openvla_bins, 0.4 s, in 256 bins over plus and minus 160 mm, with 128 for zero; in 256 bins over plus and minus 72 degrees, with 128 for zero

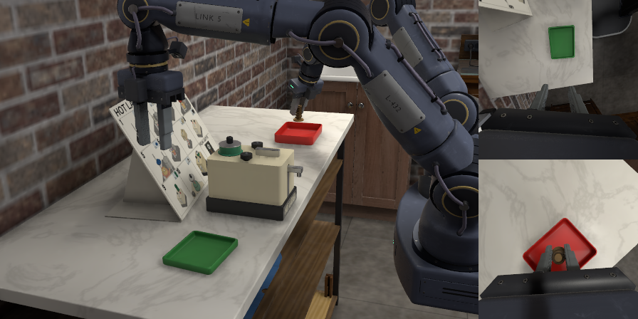R 192 -164 1792, -20 73 65, 84 -21 50, 23. L -147 -34 937, 3 94 34, 82 17 -54, 39. Base. Camera 555, -3 -94 -34

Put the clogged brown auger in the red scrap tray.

129 150 136 128 128 128 1 128 128 128 128 128 128 91 128 128 128
